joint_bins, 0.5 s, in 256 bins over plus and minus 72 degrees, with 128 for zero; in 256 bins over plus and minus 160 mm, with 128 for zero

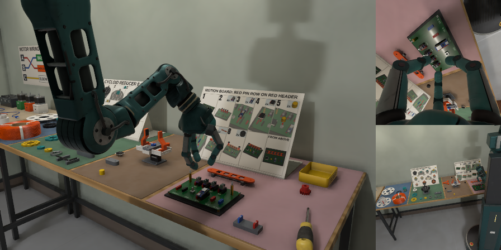R joints -20 1 112 -38 -89 -116, 435 54 118, 13 2 -99, -65 75 -7, 34, tips 0 -26 153, 22 13 153, -22 13 152. Torso joints 780. Base. Camera -70 -546 414, 59 77 -24, 79 -61 -2

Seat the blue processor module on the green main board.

120 124 140 121 125 143 79 128 128 128 128 128 128 127 128 128 128 128 128 128
